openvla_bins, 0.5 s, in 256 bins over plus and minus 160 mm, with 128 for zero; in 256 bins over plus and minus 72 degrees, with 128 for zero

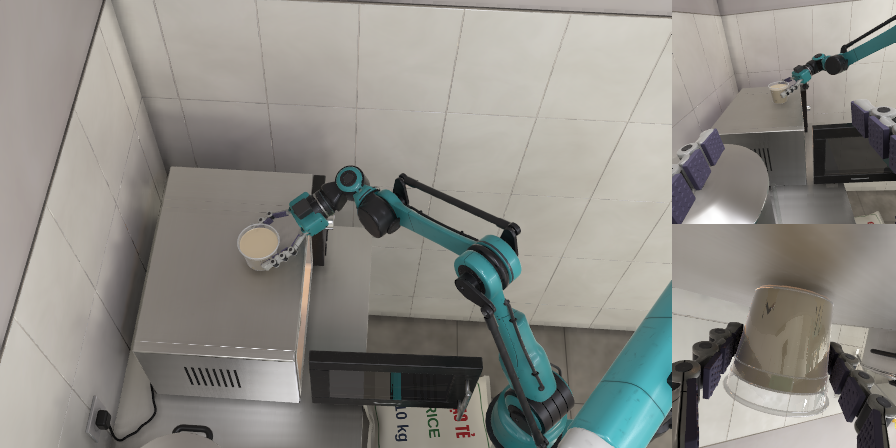R -172 55 1857, -82 57 8, 48 75 -45, 79. L -142 479 1380, 1 -82 57, 99 -6 -11, 116. Camera 1968, 0 -51 -86

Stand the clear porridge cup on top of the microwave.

128 130 129 128 128 128 159 128 128 128 128 128 128 255
